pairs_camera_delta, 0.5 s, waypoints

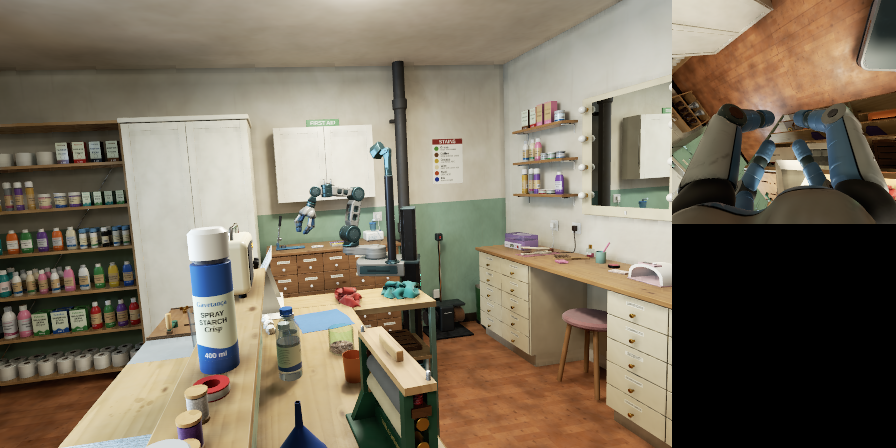R -214 41 2456, -31 95 5, 50 21 -84, 41, tips 0 -30 158, 31 0 158, 0 30 158, -31 0 157. Base. Camera 564, -6 -99 -10

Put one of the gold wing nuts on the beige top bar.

position x=+0 y=+0 z=+1 index index_x=+0 index_y=+0 index_z=+0 middle middle_x=+0 middle_y=+0 middle_z=+0 ring ring_x=+0 ring_y=+0 ring_z=+0 | base forward=+46 left=+1 turn_left=+3.5
